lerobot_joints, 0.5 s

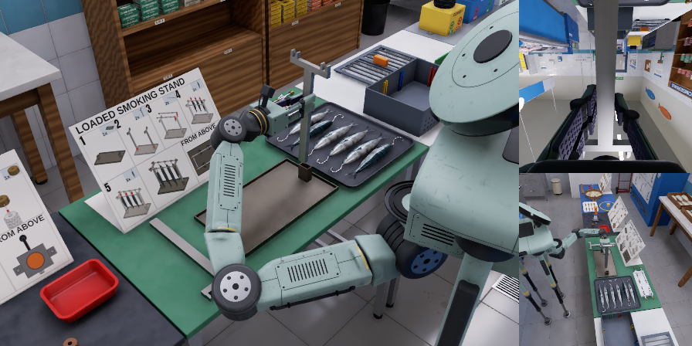R joints -49 80 67 112 25 52 57, 598 -258 277, -31 -95 -4, 95 -31 1, 25. Torso joints 618. Base. Camera 100 786 947, 41 -67 -61, -86 -50 -2
{"j1.pos": -48.7, "j2.pos": 80.2, "j3.pos": 67.3, "j4.pos": 112.3, "j5.pos": 24.9, "j6.pos": 52.5, "j7.pos": 56.7, "grip.pos": 21, "t1.pos": 617.7, "forward.pos": 0.0, "left.pos": 0.0, "turn_left.pos": 0.0}

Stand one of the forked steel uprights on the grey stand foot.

{"j1.pos": -48.0, "j2.pos": 78.0, "j3.pos": 70.1, "j4.pos": 113.8, "j5.pos": 27.0, "j6.pos": 46.9, "j7.pos": 57.7, "grip.pos": 0, "t1.pos": 619.4, "forward.pos": 0.0, "left.pos": 0.0, "turn_left.pos": 0.0}
